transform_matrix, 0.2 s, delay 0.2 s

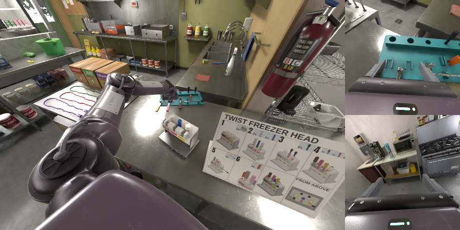R 110 -655 451, 49 -83 -26, -87 -43 -24, 110. L 686 565 63, 54 52 -67, 69 -72 0, 93. Base. Head 40 44. Camera 117 54 611, 55 47 -69, 65 -76 0
right matrix: -0.084 -0.869 0.488 0.110 -0.341 -0.435 -0.833 -0.655 0.936 -0.237 -0.260 0.451; gripper: 0.110
left matrix: 0.487 0.690 0.535 0.686 0.459 -0.723 0.515 0.565 0.743 -0.005 -0.669 0.063; gripper: 0.093
base: 0.000 0.000 0.000
head: 0.702 0.765

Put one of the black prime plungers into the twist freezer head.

right matrix: -0.084 -0.869 0.488 0.110 -0.341 -0.435 -0.833 -0.655 0.936 -0.236 -0.260 0.452
left matrix: 0.481 0.690 0.540 0.691 0.458 -0.723 0.516 0.569 0.747 0.000 -0.664 0.051; gripper: 0.080
head: 0.700 0.765
